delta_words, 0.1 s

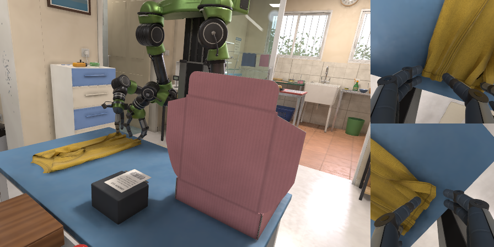R -314 391 1168, 1 100 0, -11 0 99, 43, tips 0 -31 146, 12 29 146, -12 30 146. L -209 390 1082, 0 100 1, -94 0 35, 39, tips 0 28 146, 12 -27 147, -12 -27 147. Base. Camera 1188, 2 28 96, 100 -8 0

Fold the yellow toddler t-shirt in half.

R down 11 near 3 tipaway 0 open 1t500500500i500500500m500500500 L left 1 down 12 near 1 tipaway 0 open 1t500500500i500500500m500500500 B500500500
